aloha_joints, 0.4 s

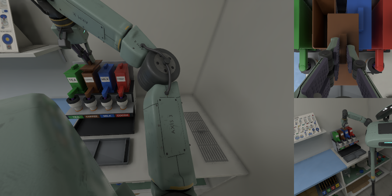R joints -39 124 -68 66 -91 110 -118, 390 567 411, 33 32 -89, 70 -71 0, 11. Torso joints 604. Base. Head 42 38. Camera 220 57 546, 59 53 -62, 67 -74 0
[-0.684, 2.163, -1.194, 1.154, -1.594, 1.928, -2.054, 0.09, 0.604, 0.000, 0.000, 0.000, 0.732, 0.663]

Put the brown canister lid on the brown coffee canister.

[-0.907, 2.125, -1.344, 0.829, -1.717, 1.828, -2.214, 0.00, 0.603, 0.000, 0.000, 0.000, 0.732, 0.663]
